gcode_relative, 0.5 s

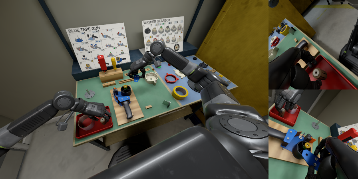R 463 -209 156, 0 1 -100, 32 95 1, 18, tips 17 23 106, 17 69 108, 6 45 64, -10 42 58, -22 41 52. L 318 67 61, 0 0 -100, 31 95 0, 40, tips 15 -19 124, 24 -75 126, 7 -74 125, -10 -40 66, -21 -39 60. Base. Head -22 51. Camera 66 -30 578, 58 -24 -78, -38 -93 0

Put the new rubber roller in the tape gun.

T1 G91 G1 X0.0 Y-0.4 Z-0.1 A0.0 B0.0 C0.0 S15.0
T2 G91 G1 X32.8 Y31.0 Z53.8 A0.0 B-0.1 C10.0 S41.3
T2 M100 (thumb) -0.2 1.0 0.0
T2 M100 (middle) 0.0 -1.4 0.0
